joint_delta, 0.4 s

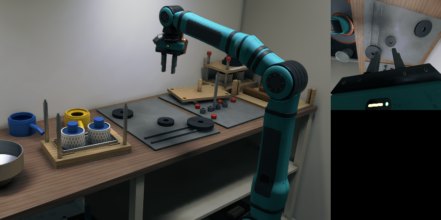R joints -22 -5 85 0 99 73, 558 198 282, 0 1 -100, 78 63 0, 34. Base. Camera -971 903 749, 85 -39 -36, -40 -92 6

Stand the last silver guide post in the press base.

R629516480496503370503 B500500500
